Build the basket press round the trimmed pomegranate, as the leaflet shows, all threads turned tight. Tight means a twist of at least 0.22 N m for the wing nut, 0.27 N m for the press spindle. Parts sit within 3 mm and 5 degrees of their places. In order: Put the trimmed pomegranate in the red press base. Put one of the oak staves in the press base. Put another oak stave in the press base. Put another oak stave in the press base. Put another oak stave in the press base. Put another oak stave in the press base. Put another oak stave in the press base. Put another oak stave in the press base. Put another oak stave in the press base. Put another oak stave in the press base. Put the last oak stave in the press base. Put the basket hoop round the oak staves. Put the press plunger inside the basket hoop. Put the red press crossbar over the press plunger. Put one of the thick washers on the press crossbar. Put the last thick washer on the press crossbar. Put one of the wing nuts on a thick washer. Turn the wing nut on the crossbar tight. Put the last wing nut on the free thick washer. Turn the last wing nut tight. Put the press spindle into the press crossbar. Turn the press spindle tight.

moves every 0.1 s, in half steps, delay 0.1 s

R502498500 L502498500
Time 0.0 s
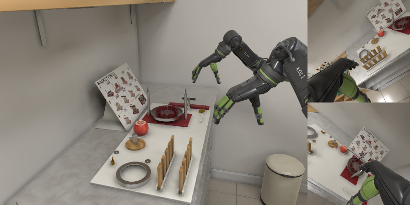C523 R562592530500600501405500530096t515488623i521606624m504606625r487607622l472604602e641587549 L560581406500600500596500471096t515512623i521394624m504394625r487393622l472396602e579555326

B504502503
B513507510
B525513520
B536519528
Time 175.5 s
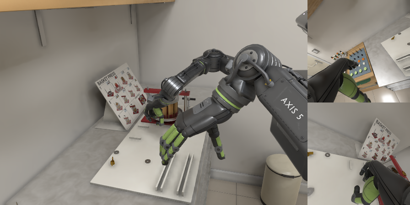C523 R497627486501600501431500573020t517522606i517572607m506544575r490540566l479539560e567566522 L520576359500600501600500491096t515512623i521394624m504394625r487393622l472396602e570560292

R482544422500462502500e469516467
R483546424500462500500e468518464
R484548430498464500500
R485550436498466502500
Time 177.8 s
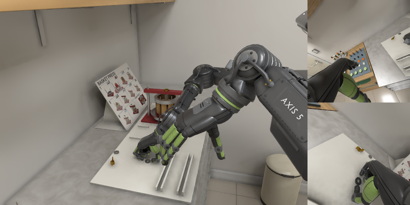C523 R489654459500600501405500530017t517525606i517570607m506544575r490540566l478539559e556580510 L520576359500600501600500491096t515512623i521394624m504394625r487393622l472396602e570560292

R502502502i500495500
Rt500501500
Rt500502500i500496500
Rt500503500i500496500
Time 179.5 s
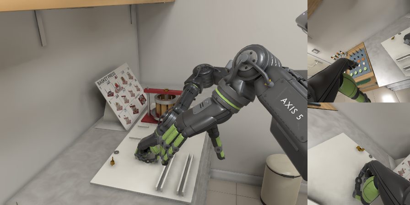C523 R489654459500600501405500530008t518530607i518563608m506544567r490541560l479541554e556579510 L520576359500600501600500491096t515512623i521394624m504394625r487393622l472396602e570560292

R503472504t501509496i502491496m500501498r500501497l500501498
R506466511500502500500
R518454531500508500500m500501498r499501498
R531440553500512500500
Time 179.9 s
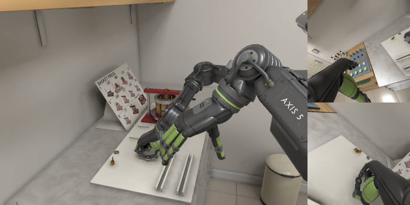C523 R490649460500600501405500531009t518530607i518563608m506544564r490542557l478542552e557576511 L520576359500600501600500491096t515512623i521394624m504394625r487393622l472396602e570560292

R540436569500512500500e545464554
R544438579500512500500e554466556
R547440584500514500500e565470560
R549444584502514498500e566478554
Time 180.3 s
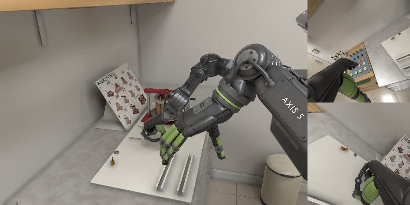C523 R497636473500600501408499539009t518530607i518563608m506545563r490542556l478542552e566569522 L520576359500600501600500491096t515512623i521394624m504394625r487393622l472396602e570560291

R549444584502514498500e572482553
R549448584500514500500e575490548
R548450586500514500500e578490544
R548450588500514500500
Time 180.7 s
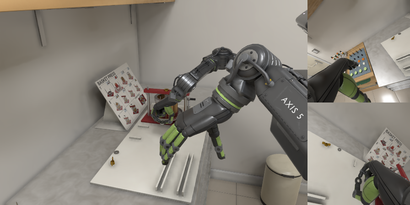C523 R508624491500600501413500549009t518530607i518563608m506545563r490542556l478542552e583565534 L520576359500600501600500491096t515512623i521394624m504394625r487393622l472396602e570560291

R550450588500514500500
R552452586500514498500
R550452586502514498500
R548454586502514500500
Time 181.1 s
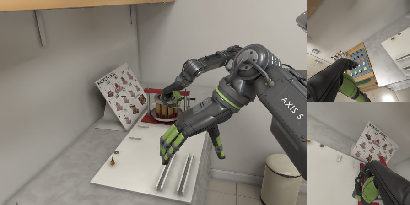C523 R519614510500600500418500558009t518530607i518563608m506545563r490542556l478542552e601566542 L520576359500600501600500491096t515512623i521394624m504394625r487393622l472396602e570560291

R550456588500514500500
R550458588500514500500
R550460586502514500500
R547466580502514500500
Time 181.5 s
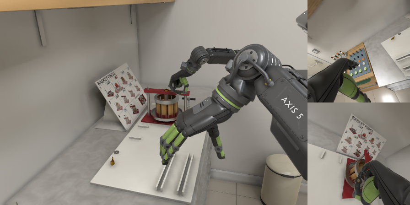C523 R530605530500600500425500566009t518530607i518563608m506545563r490542556l478542552e617571546 L520576359500600501600500491096t515512623i521394624m504394625r487393622l472396602e570560292

R540478569500512500500
R533488555500508500500
R524502538502506500500
R515514524502504500500
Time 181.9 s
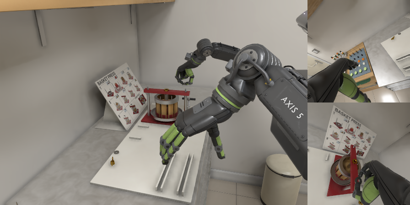C523 R539600545500600500431501572009t518530607i518563608m506545563r490542556l478542552e626575546 L520576359500600501600500491096t515512623i521394624m504394625r487393622l472396602e570560292

R508520511
R502520502500502500500
R502512498
hold
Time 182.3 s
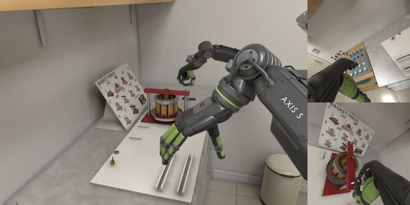C523 R540604549501600500433500574009t518530607i518563608m506545563r490542556l478542552e629576546 L520576359500600501600500491096t515512623i521394624m504394625r487393622l472396602e570560292

R502498498
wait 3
R501496496
hold
R501496496
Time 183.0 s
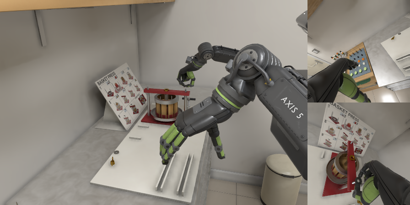C523 R540605548501600500433500574009t518530607i518563608m506545563r490542556l478542552e629576546 L520576359500600501600500491096t515512623i521394624m504394625r487393622l472396602e570560292

hold
R502498498
hold
R502498500496500503500
R502498500492500510500
